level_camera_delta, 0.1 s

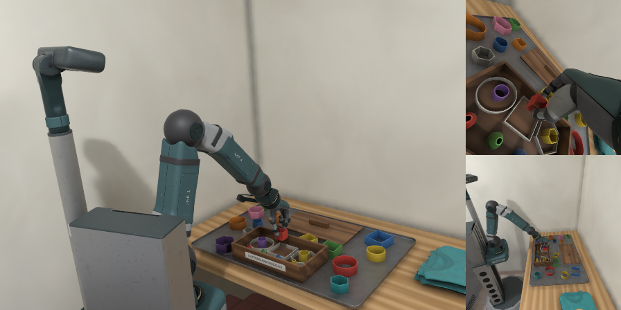R 107 686 1350, 4 100 -3, 63 0 78, 16, tips 15 24 125, 15 67 125, 7 44 67. Camera 780, -2 29 96, 100 8 0

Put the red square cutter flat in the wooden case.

R501519483500504500485t501508498i501492498m500500501
